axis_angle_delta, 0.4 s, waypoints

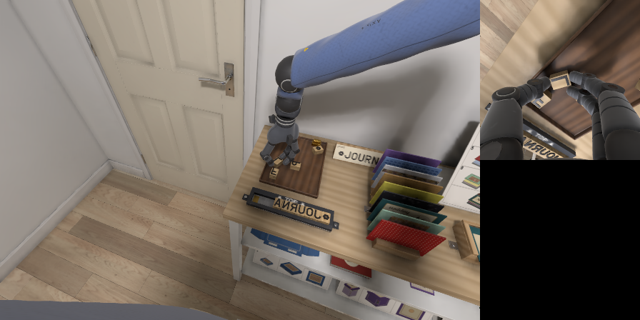R 720 152 33, 0 0 -100, 73 -68 0, 31, tips 0 -29 177, 15 26 178, -15 24 178. Base. Camera 130 32 665, 61 29 -73, 43 -90 0

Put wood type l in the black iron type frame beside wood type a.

position: 0.0 0.0 0.4; gripper: 1.4; thumb: 0.0 0.5 -0.1; index: 0.0 -0.5 -0.1; middle: 0.0 -0.3 -0.1
base: 0.0 0.0 0.0
